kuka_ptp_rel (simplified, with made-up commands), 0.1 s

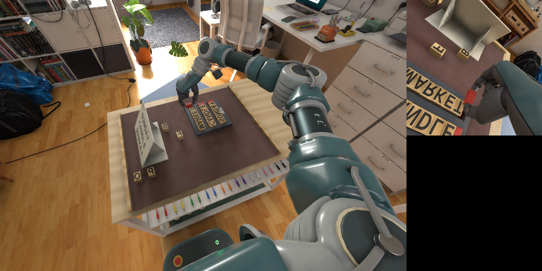R joints 82 38 -87 60 121 -74 -76, 625 -157 72, 0 0 -100, -3 100 0, 14, tips 16 26 124, 15 66 125, 6 44 68, -9 40 59, -21 40 54. Torso joints 577. Base. Camera 122 -30 549, 54 -21 -81, -36 -93 0

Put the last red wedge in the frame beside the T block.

PTP_REL {A1 -0.10, A2 -0.83, A3 0.27, A4 -2.31, A5 0.09, A6 -0.85, A7 -1.26}
GRIP(0.0)
SET_middle({middle_x 0.0, middle_y 0.0, middle_z -1.8})
SET_little({little_x -0.3, little_y 0.8, little_z -1.1})
